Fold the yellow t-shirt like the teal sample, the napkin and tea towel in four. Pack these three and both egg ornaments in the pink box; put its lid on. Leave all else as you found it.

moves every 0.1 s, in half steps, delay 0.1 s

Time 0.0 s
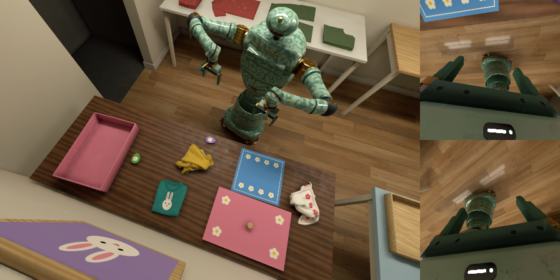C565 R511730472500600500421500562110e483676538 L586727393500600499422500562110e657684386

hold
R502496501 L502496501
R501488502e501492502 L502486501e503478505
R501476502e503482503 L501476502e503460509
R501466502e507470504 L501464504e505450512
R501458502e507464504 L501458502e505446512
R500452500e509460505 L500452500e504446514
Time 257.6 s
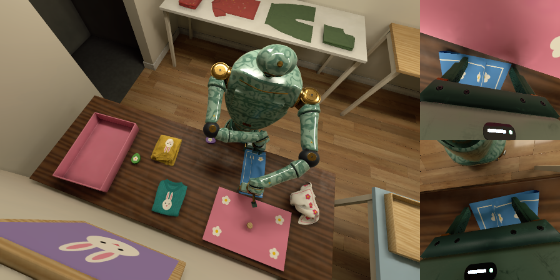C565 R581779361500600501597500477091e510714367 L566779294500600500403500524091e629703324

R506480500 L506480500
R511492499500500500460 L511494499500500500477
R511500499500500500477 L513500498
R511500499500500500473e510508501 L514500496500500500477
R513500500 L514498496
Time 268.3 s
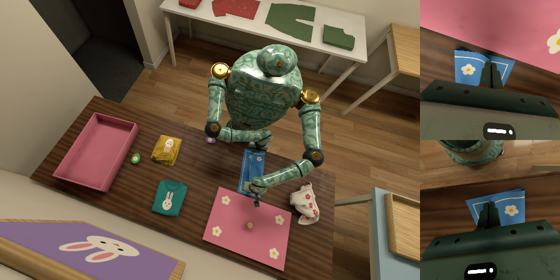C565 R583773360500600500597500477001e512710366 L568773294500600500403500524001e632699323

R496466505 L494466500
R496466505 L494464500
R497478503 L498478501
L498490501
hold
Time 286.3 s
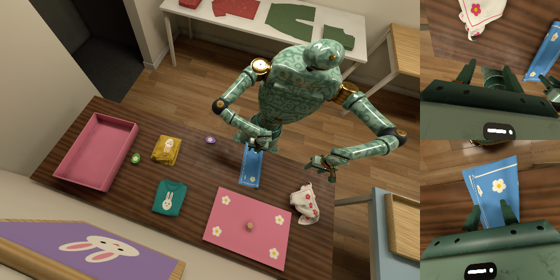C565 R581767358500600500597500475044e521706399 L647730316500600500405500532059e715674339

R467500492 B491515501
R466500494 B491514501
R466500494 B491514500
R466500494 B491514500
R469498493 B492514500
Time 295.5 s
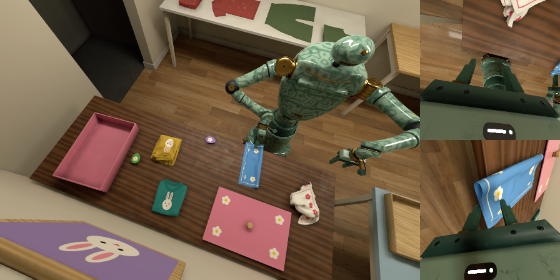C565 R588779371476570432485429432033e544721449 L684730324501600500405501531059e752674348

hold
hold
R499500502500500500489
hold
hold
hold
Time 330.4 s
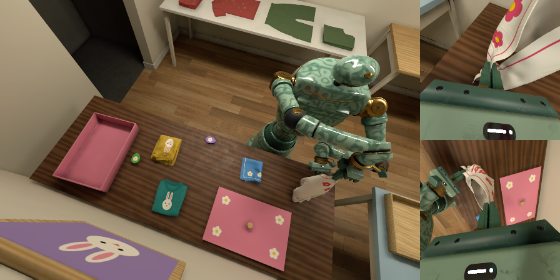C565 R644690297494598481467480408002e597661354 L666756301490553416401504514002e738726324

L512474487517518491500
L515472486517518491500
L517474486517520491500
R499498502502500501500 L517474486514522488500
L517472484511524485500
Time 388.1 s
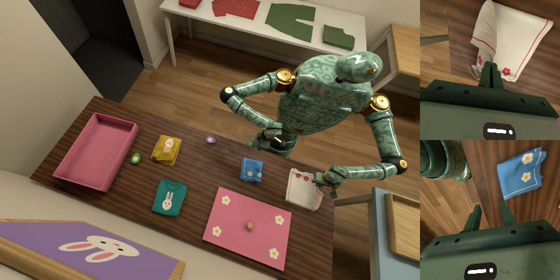C565 R584742356500600501467501405040e531688405 L662751300516598494407517532003e726696313

L465516512495500484500
L467520513494500486500
L469520513494500486500
L481512509497500491500
hold
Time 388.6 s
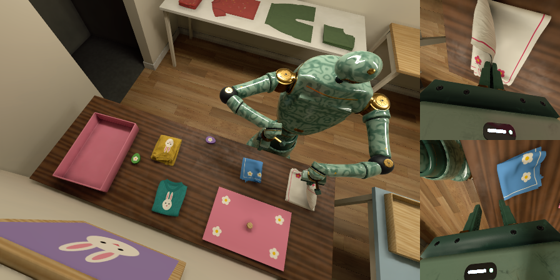C565 R584742356500600501467501405040e531688405 L653756303530595489411532531003e709695313

hold
hold
L500500500
hold
hold
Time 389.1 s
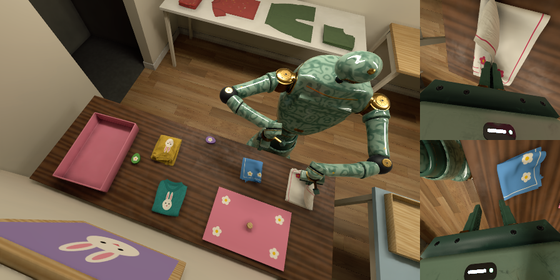C565 R584742356500600501467501405040e531688405 L653757303531595489411532531003e708695314

hold
hold
hold
hold
hold
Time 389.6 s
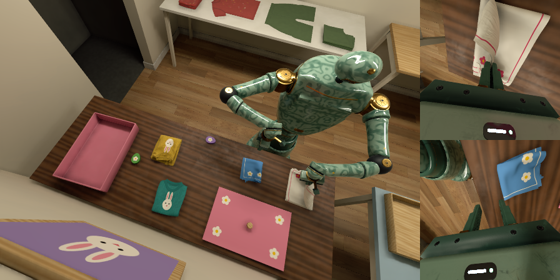C565 R584742356500600501467501405040e531688405 L653757303530595489411532531003e708695314

hold
hold
hold
hold
hold
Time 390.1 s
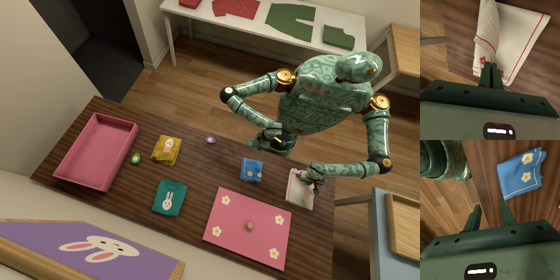C565 R584742356500600501467501405040e531688405 L653757303530595489411532531003e708695314

hold
hold
L492508506497500495500
L483516509497500491500
L476518509495500488500e454514513
L479518508495500488500
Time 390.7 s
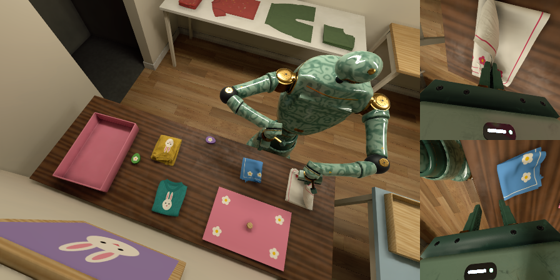C565 R584742356500600501467501405040e531688405 L651758304534593488412536531003e704696315

L481518509495500488500
L481518509495500488500
L483518507495500488500
L483518507495500488500
L485518508497500489500
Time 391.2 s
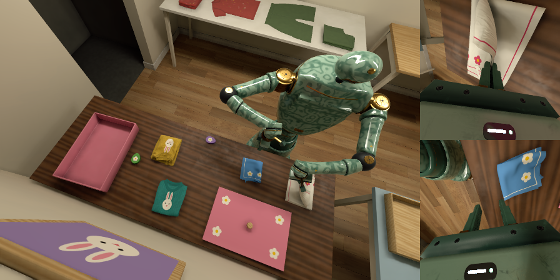C565 R584742356500600501467501405040e531688405 L645764306544588485416547529003e692699319

L485516508497502491500
L488516507496502493500
L488516505496500493500
L488516505496500493500
L488516507496500493500
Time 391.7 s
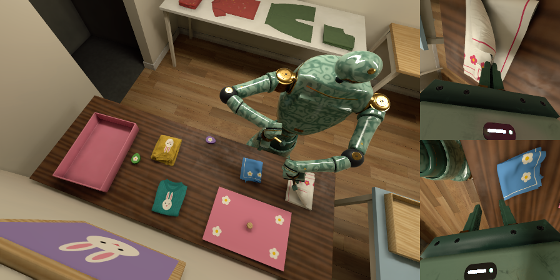C565 R584742356500600501467501405040e531688405 L642768308552583482421555528003e682702324

L489514507496500493500
L492514506498500493500
L493516504498500493500
L493514504498500493500
hold
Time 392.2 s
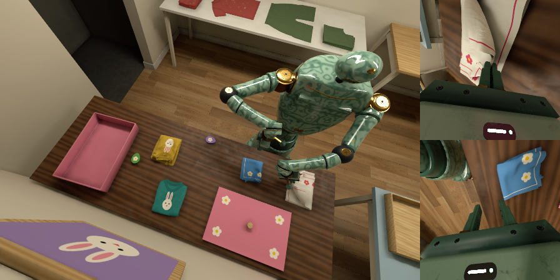C565 R584742356500600501467501405040e531688405 L639773309558579480425561526003e675705331

L499502502
L500500500498502499500
hold
hold
hold
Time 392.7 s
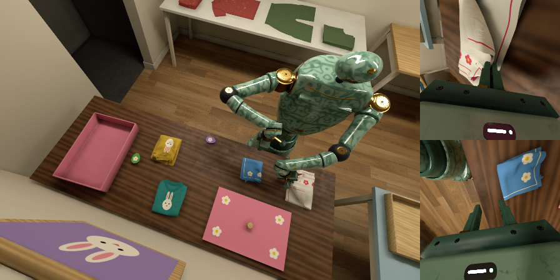C565 R584742356500600501467501405040e531688405 L638774309560577479427563526003e672707333

hold
hold
hold
L499496502501498504514
L495496503503498509521
L491496503505500512500
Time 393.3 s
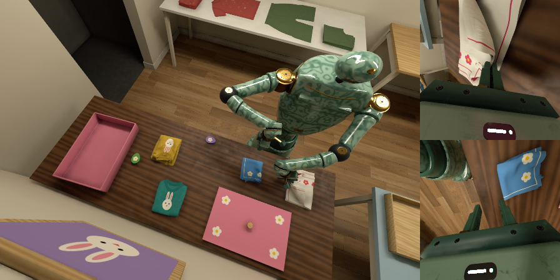C565 R584742356500600501467501405040e531688406 L638774309559578479426562526011e673706332

L486498506505500512500
L479498508505500516500
L472496510507500519500
L472494510506500521500
L478494510506500521504
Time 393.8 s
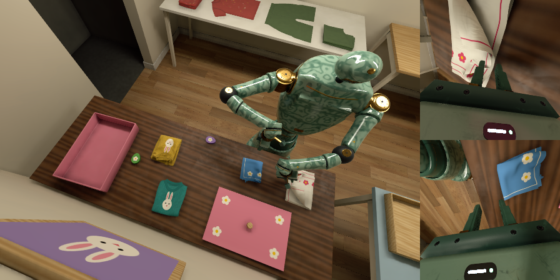C565 R584742356501600501467501405040e531688406 L634773311549585483419552528024e676705330

L489488503507500519500
L499480498507500519503
L507468490505500518500
L513460485505500516504
L517456480506500514500
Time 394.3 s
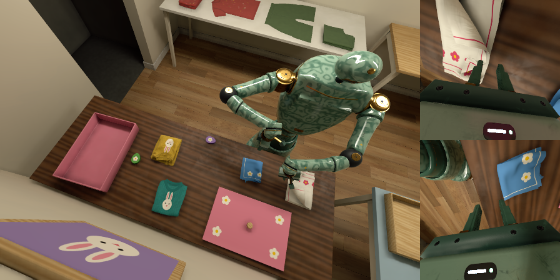C565 R584742356501600501467501405040e531688406 L631769311531594488411534531031e684703324

L520454477506500514504
L520456475505500516500
L521460473505500516500
L523466472507500512500e546498485
L523474472505500510505
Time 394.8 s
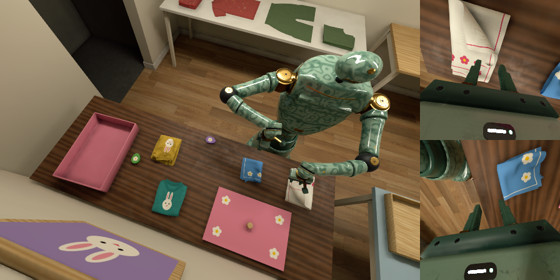C565 R584742356501600501467501405040e531688406 L635757305517598493407518533039e698698317

L524480470503500509500
L525480466503500509500
L526480464504500507500
L527482460502500507504
L530484457501498509500
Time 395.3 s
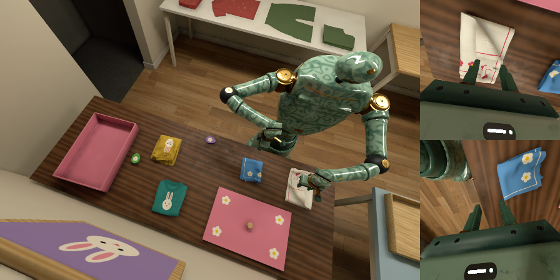C565 R584742356500600501467501405040e531688405 L642751296508600497406509533044e708698314

L533488454501498509500
L533490454502500507500
L529492454502500507500
L519494472
L507498492499500502503
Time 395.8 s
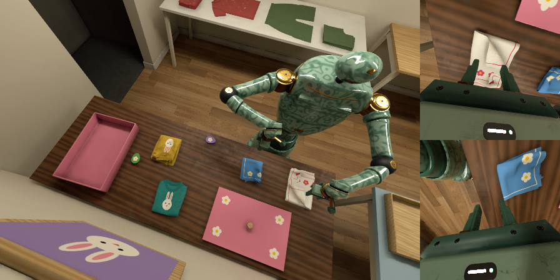C565 R584742356500600501467501405040e531688405 L650748283501600500406501533048e715698313

hold
hold
hold
hold
R526500497496502501500
R552500495493502502500
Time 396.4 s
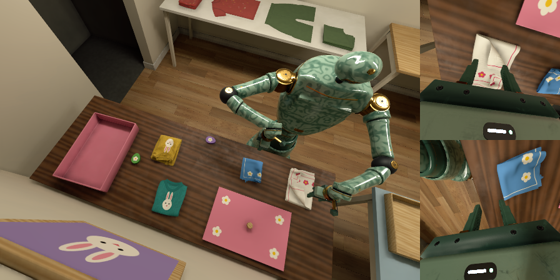C565 R584742356500600501467501405040e531688405 L651748282500600499405500533051e716698313

R563500492495500503500
R564502490495500503500
R562502490493500502500
R562502490493500502500
R562504490494500500500
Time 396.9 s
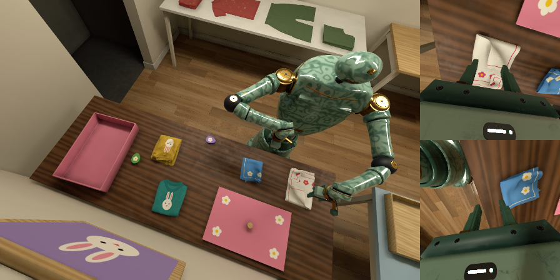C565 R598743354498600496467496406040e537689391 L651748282500600499405500533051e716698313

R561504485494500500500
R560504483494500500500
R558504482495500503500
R558506480496500501500
R558506480496500501500
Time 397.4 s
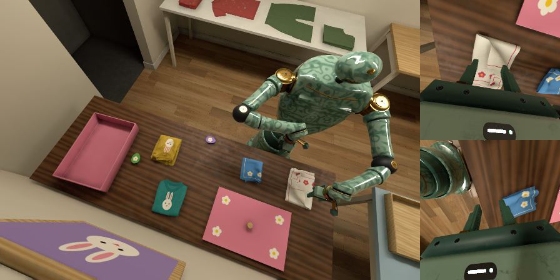C565 R615744349496599490467490406040e548688376 L651748282500600499406500533051e716698313

R558510482496500501500e551510457
R558510480496500501500e550512461
R558510480496500501500e551512463
R553510483496500501500
R535506490
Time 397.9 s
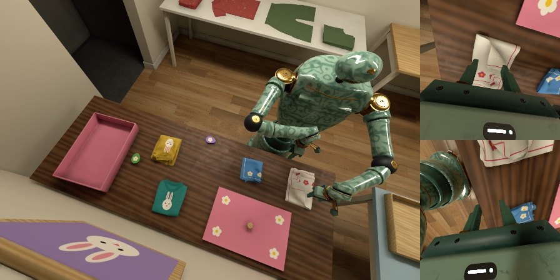C565 R630747344495599487466486407040e562690364 L651748282500600499405500533051e716698313

hold
R500498500
hold
L502500501500502500497
L505502504496514501497
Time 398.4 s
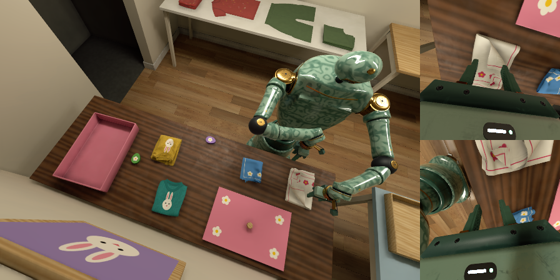C565 R635748342495599486467485407040e566691361 L650748282500600499406500533051e716698313

L508504509491524501500
L511506512489528501500
L511506512489530501500
L509506511489530501500
L509508513489530501497
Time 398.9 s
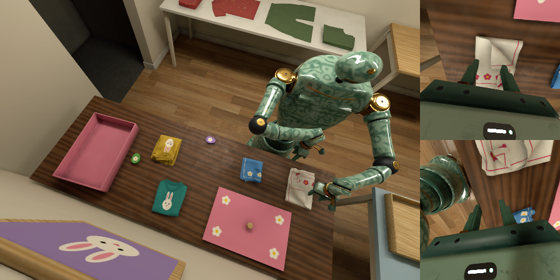C565 R635748342495599486467485407040e566691361 L653749284499600492414503551048e721700314

L509508511489530501497
L509506511489530501500
L507506511489530503500
L507506511489530503500
L507508511489530501500
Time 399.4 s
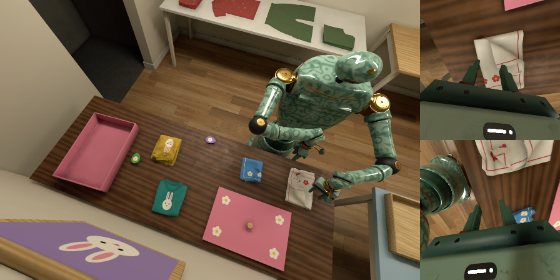C565 R635748342495599486467485407040e566691361 L655751287494598483431508572045e728704315

L507508511489530501497e522522511
L507508511489530501500e524524511
L507508511489530501500
L505508510489530501500
L505508510489530501500
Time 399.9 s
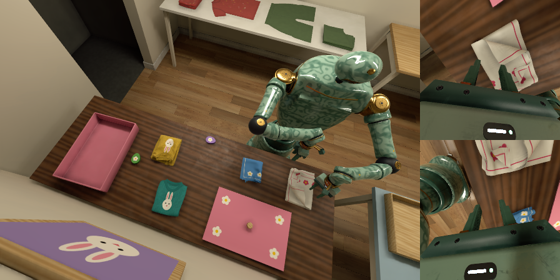C565 R635748342495599486467485407040e566691361 L657754289487596476454516587042e734710318

L505506510489530503500
L505506512489530503497
L505508512489530501500
L503508511489530501500
L503508509487528500500
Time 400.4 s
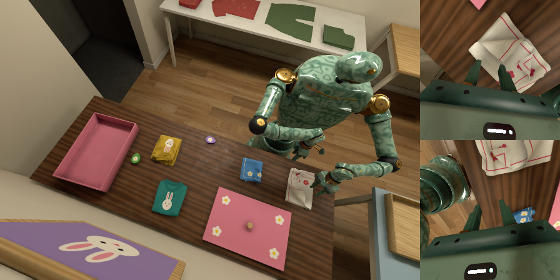C565 R635748342495599486467485407040e566691361 L658756292478593471480525595039e741713321

L503508509485528502500
L503508509485528502500
L503508509485528502500
L503508509483526501500
L503508509483526501500
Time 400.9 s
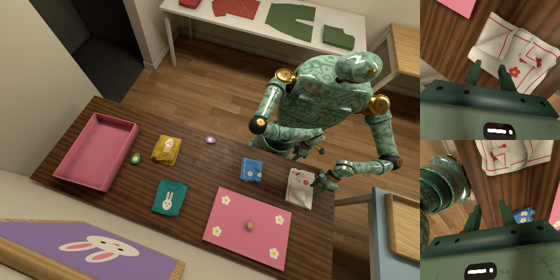C565 R635748342495599486467485407040e566691361 L659758294469589466505538593039e747716325

L503510509485528500500
L501510511485528500497
L501508511483528501500
L503508511483528501500
L503510509483528501500
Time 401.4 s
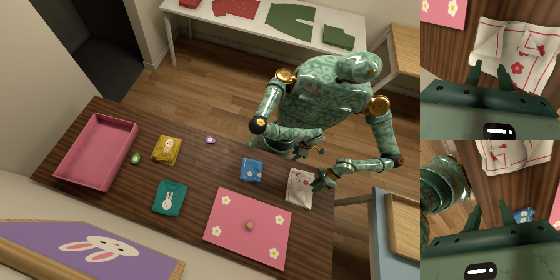C565 R635748342495599486467485407040e566691361 L659761296461584462525549583036e753718328

L501510509485528502500
L501510511485528502500
L501508511483528501500
L501510509483526501500
L501510509485528502500
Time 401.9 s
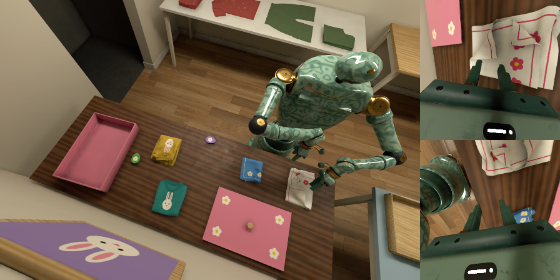C565 R635748342495599486467485407040e566691361 L660763299450577462544561566036e759718332

L501510509485528500500
L503510509484528499497
L501510511483528501497
L501510511485526502500
L500506506491516501500
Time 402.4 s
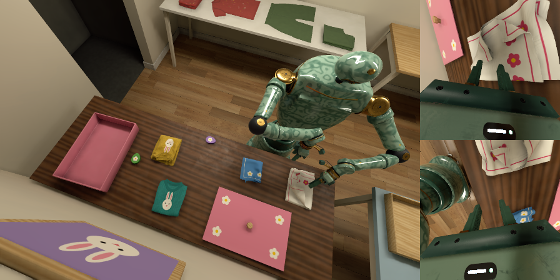C565 R635748342495599486467485407040e566691361 L660767301439571465559570540033e764717335

hold
hold
hold
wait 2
L484506505500488500500
L469514507501476498500
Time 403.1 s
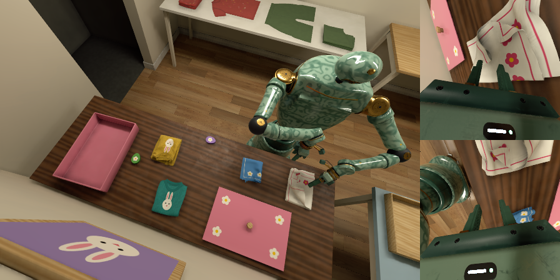C565 R635748342495599486467485407040e566691361 L660768302437570466561572533033e765717336

L464516508500472500500
L469514507500470500497
L474512504498470499500
L479510502498472499500
L484508497500480500500
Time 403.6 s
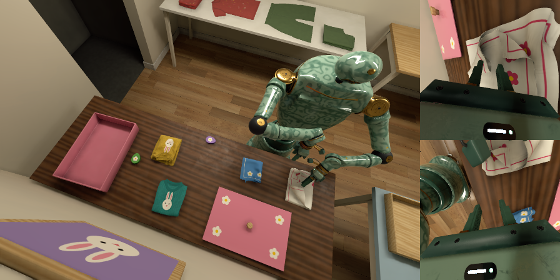C565 R635748342495599486467485407040e566691361 L652771304446570452552572547030e754730337

L485508495500488500500
L486508491
L487506488
L488504486
L487500488
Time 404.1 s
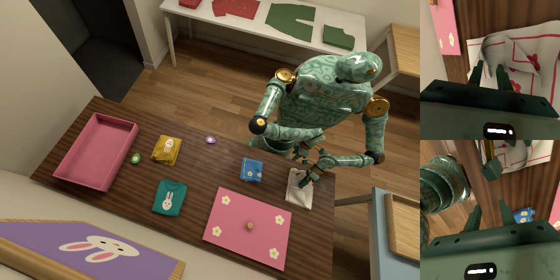C565 R635748342495599486467485407040e566691361 L648774301452570447547572552030e747735338

L487500488
L487500488
L489500488
L491500489
L494500492
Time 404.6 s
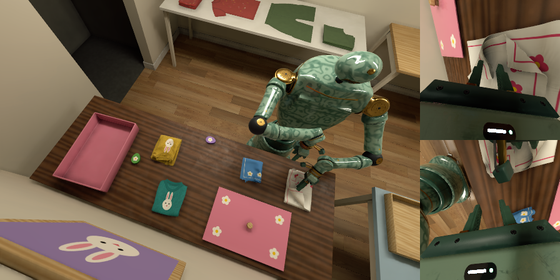C565 R635748342495599486467485407040e566691361 L645774298451570447547572552030e743735336

hold
hold
hold
L500498500500500500490
L500498500500500500480
L500496500
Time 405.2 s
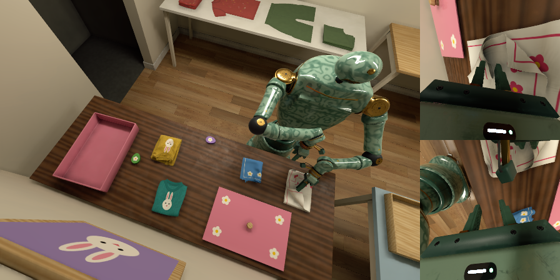C565 R635748342495599486467485407040e566691361 L644774297452570447547572552010e743734336

L500496500500500500495
L500496500500500500495
hold
hold
L499498502
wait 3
L498488499506502494500
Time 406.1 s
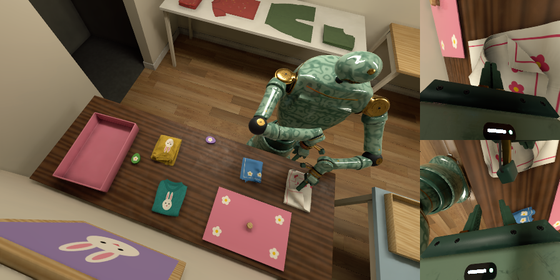C565 R635748342495599486467485407040e566691361 L644773297452570447547572552002e743734335

L496476499512506487500
L492472498515508484500
L493474496518508482500
L491478495518508482500
L490484497518508482500
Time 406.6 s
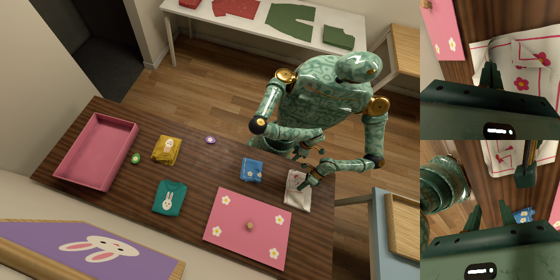C565 R635748342495599486467485407040e566691361 L643768296457580457557560556002e738729329

L489490496516508482500
L487494494516510482500
L486498491517510480500
L484498491515510479500
L481498492515512479500
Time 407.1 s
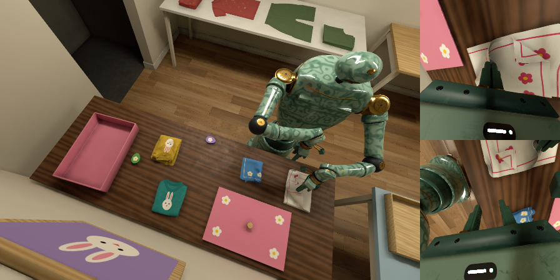C565 R635748342495599486467485407040e566691361 L639766295469591474570540559002e727722322

L480498492515512479500
L478498489515510479500
L478498489514510481500
L480498492514510481500
L483498493515510479500
